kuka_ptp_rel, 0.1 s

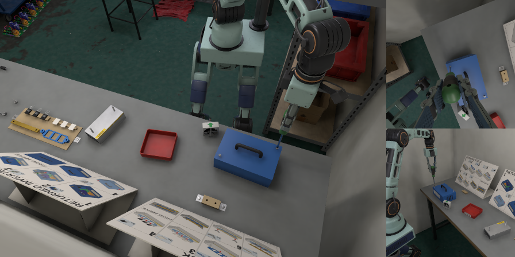R joints -20 26 7 75 -3 78 133, 524 224 247, 1 1 -100, 96 -29 1, 30. Torso joints 280. Base. Camera 976 63 875, -52 -14 -84, -18 98 -5

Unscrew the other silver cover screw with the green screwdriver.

PTP_REL {A1 1.55, A2 0.25, A3 2.47, A4 -0.11, A5 -1.17, A6 0.17, A7 -11.59}
GRIP(0.0)
